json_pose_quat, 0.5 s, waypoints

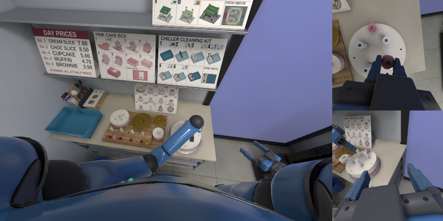R 331 -464 292, 81 42 -41, 46 -89 1, 94. L 469 -166 220, 31 -13 -94, -41 -91 -1, 31. Base. Camera 103 5 940, 58 4 -82, 7 -100 0
{"right": {"position": [0.331, -0.464, 0.292], "rotation": [0.126, -0.815, -0.198, -0.530], "gripper": 0.094}, "left": {"position": [0.469, -0.166, 0.220], "rotation": [0.034, 0.963, -0.207, 0.169], "gripper": 0.031}, "base": [0.000, 0.000, 0.000]}

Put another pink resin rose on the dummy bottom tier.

{"right": {"position": [0.331, -0.464, 0.291]}, "left": {"position": [0.475, -0.234, 0.174], "rotation": [0.053, 0.942, -0.285, 0.168], "gripper": 0.001}}
